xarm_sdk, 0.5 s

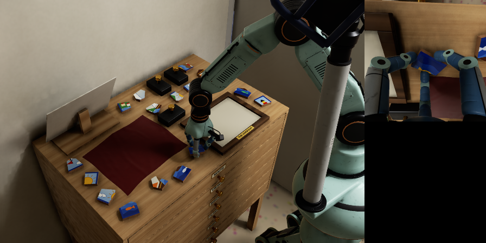R 302 336 22, 0 -1 -100, 31 95 -1, 35, tips 0 -25 146, 23 12 146, -23 12 146. Base. Camera -433 910 1027, 60 -41 -69, -56 -83 0
arm.set_servo_cartesian([301.5, 336.1, 21.9, -179.5, -0.1, 161.9])
arm.set_gripper_position(210)
arm.move_thumb(0.0, -24.9, 145.8)
arm.move_index(22.8, 12.3, 146.2)
arm.move_middle(-22.8, 12.4, 146.4)
base.move(0.0, 0.0, 0.0)

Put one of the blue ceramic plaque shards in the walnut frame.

arm.set_servo_cartesian([303.9, 286.2, 62.2, -179.7, -0.1, 167.5])
arm.set_gripper_position(123)
arm.move_thumb(0.0, -21.9, 145.4)
arm.move_index(15.1, 9.5, 143.9)
arm.move_middle(-14.9, 8.8, 144.0)
